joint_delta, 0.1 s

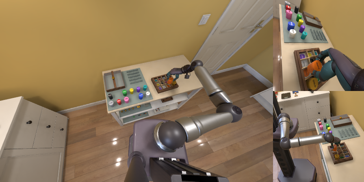R joints 70 94 92 82 -63 70 -57, 559 -145 139, -1 1 -100, 44 90 0, 33, tips 16 22 124, 24 70 125, 7 70 125, -10 42 56, -22 42 51. Torso joints 743. Base. Camera 10 154 813, 51 2 -86, 4 -100 0

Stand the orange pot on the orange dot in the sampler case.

R495504496475501504479485t504541483i497478492m499479491r500500500l500500500 B500500500
